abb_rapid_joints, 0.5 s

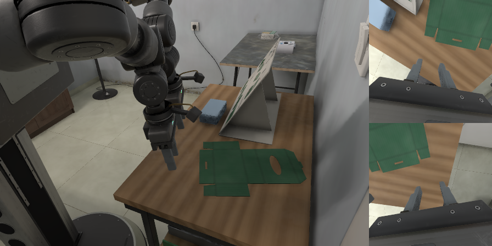R joints 106 10 -116 112 -64 -2 10, 480 -87 127, 13 0 -99, 0 -100 0, 45. L joints 106 7 -117 109 -68 0 8, 488 99 126, 14 10 -99, -1 -99 -10, 40. Torso joints 719. Camera 568 -558 536, -9 84 -54, 100 6 -7
T_ROB_R: MoveAbsJ [105.7,9.7,-116.4,111.6,-64.0,-1.5,9.8], vmax, fine, tool0;
T_ROB_R: g_MoveTo 44.5;
T_ROB_L: MoveAbsJ [105.9,6.9,-117.4,108.6,-68.2,0.2,8.2], vmax, fine, tool0;
T_ROB_L: g_MoveTo 40.4;
Set_torso [719.1];

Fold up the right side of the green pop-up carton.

T_ROB_R: MoveAbsJ [99.7,5.6,-121.8,88.2,-57.6,-5.4,-7.1], vmax, fine, tool0;
T_ROB_R: g_MoveTo 0.1;
T_ROB_L: MoveAbsJ [100.5,-1.1,-126.0,83.0,-65.0,-2.8,-7.9], vmax, fine, tool0;
T_ROB_L: g_MoveTo 0.3;
